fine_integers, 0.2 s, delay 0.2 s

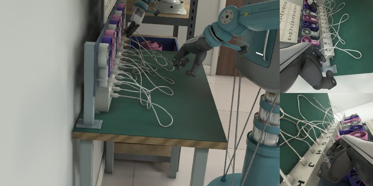R 493 -479 130, 46 -15 -87, 31 95 0, 12, tips 17 28 107, 17 67 108, 6 44 74. L 498 191 200, 48 12 -87, -22 97 1, 18, tips 17 -24 106, 17 -70 108, 7 -44 75. Base. Camera 940 1234 605, -27 -88 -39, -96 27 6
49327,-47908,13025,4151,26054,-1080,1192,1740,2848,10685,1724,6727,10806,619,4355,7360,49834,19123,20047,-2930,26092,885,1772,1735,-2416,10649,1725,-7001,10766,651,-4375,7469,0,0,0

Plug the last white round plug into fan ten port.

48449,-47747,14566,4153,26063,-1083,1135,1704,2836,10717,1680,6610,10816,609,4361,7382,49814,19119,20063,-2929,26089,885,1753,1726,-2397,10648,1731,-6986,10760,652,-4376,7481,-3,-4,0
